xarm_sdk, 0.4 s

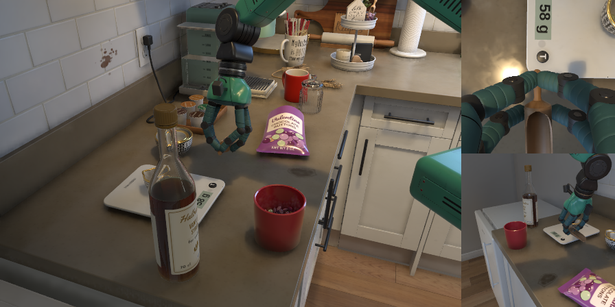R 489 371 1007, -26 26 -93, 68 73 1, 0, tips 18 -6 145, 18 6 144, -18 18 146, -18 -18 146. Camera -212 669 1419, 79 -36 -49, -41 -91 0
arm.set_servo_cartesian([488.7, 371.1, 1006.5, 179.3, -21.6, 137.5])
arm.set_gripper_position(0)
arm.move_thumb(18.4, -5.7, 144.8)
arm.move_index(18.4, 5.8, 144.1)
arm.move_middle(-18.4, 17.7, 146.1)
arm.move_ring(-18.4, -18.5, 146.4)

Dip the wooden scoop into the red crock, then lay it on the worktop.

arm.set_servo_cartesian([494.6, 334.6, 959.3, 179.7, -19.7, 140.7])
arm.move_thumb(18.4, 0.5, 141.8)
arm.move_index(18.4, -3.9, 139.3)
arm.move_middle(-18.4, 2.8, 140.2)
arm.move_ring(-18.4, -2.5, 140.4)
